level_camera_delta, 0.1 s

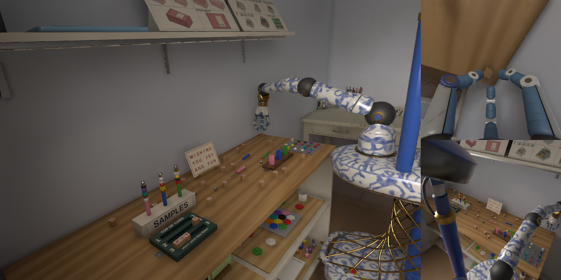R 288 481 1591, -8 99 7, -69 -11 72, 30, tips 0 -23 147, 20 11 147, -20 12 147. Base. Camera 546, -3 32 95, 100 9 0

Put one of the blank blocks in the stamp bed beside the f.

R501503501500500500499t500500500i500499500m500499500
